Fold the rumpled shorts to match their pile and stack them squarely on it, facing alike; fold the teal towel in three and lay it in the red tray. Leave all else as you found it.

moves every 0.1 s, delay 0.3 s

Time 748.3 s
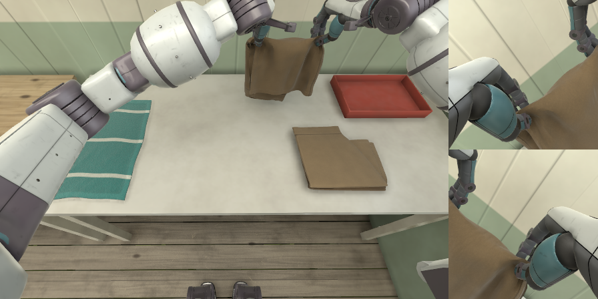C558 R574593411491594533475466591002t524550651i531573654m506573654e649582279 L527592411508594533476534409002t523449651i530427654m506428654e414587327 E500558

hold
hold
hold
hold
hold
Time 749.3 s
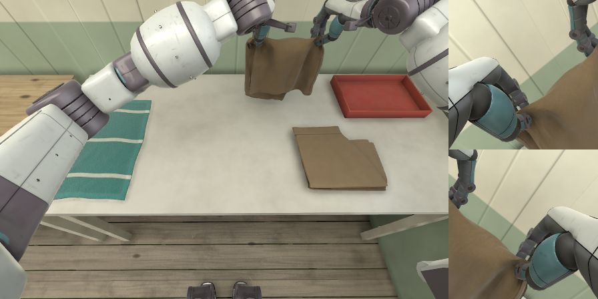C558 R574593411491594533475466591002t524550651i531573654m506573654e649582279 L527593411508594533476534409002t523449651i530427654m506428654e414587327 E500558

hold
hold
hold
hold
hold
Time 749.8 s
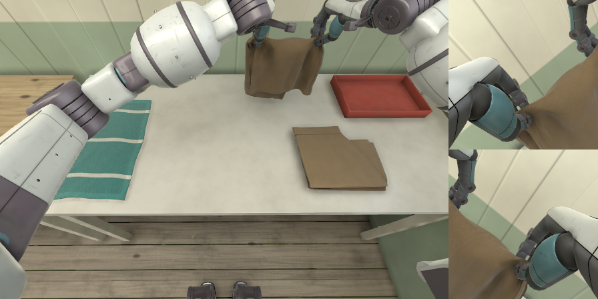C558 R574593411491594533475466591002t524550651i531573654m506573654e649582279 L527593411508594533476534409002t523449651i530427654m506428654e414587327 E500558

hold
hold
hold
hold
hold
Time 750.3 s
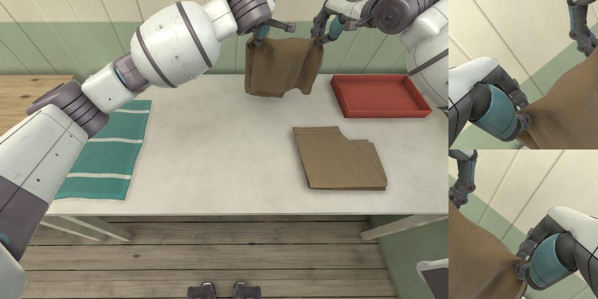C558 R574593411491594533475466591002t524550651i531573654m506573654e649582279 L527593411508594533476534409002t523449651i530427654m506428654e414587327 E500558

hold
hold
hold
hold
hold
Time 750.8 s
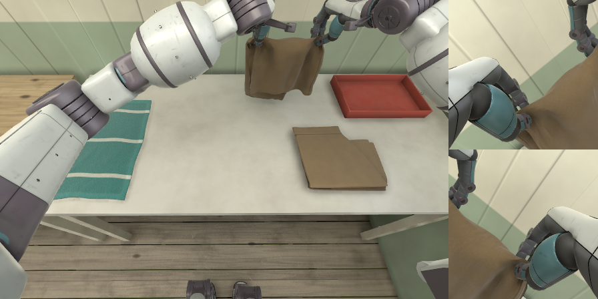C558 R574593411491594533475466591002t524550651i531573654m506573654e649582279 L527593411508594533476534409002t523449651i530427654m506428654e414587327 E500558

hold
B499499500
B497495500
B493489500
B489483500
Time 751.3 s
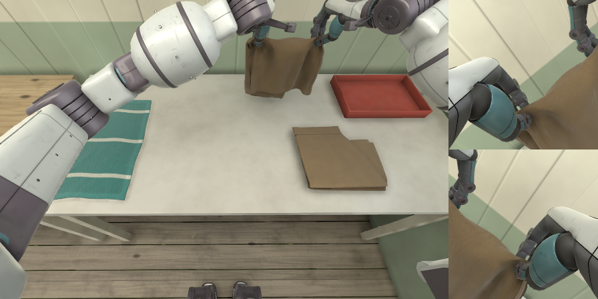C558 R574593411491594533475466591002t524550651i531573654m506573654e649582279 L527593411508594533476534409002t523449651i530427654m506428654e414587327 E500558

L503499497501500500500 B485477500
L503498497 B482472500
B479469500
B477466500
B476464500
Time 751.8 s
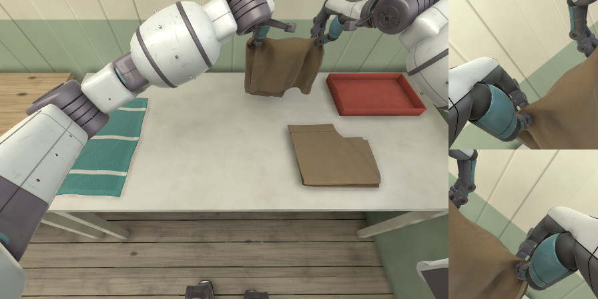C558 R574593411491594533475466591002t524550651i531573654m506573654e649582279 L528593411509594533476534409002t523449651i530427654m506428654e414587327 E500558

B475462500
B475463500
B476464500
B478466500
B480469500
